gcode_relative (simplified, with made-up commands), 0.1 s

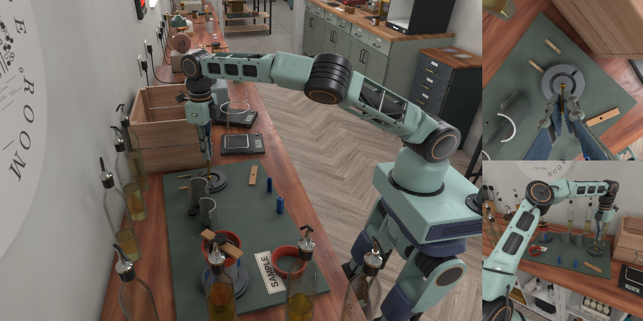R 623 -195 133, 0 1 -100, -47 -89 0, 5. Base. Camera 629 699 691, -10 -83 -56, -99 15 -3

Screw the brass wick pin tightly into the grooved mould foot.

G91 G1 X0.0 Y0.0 Z0.0 A0.0 B0.0 C0.0 S0.0
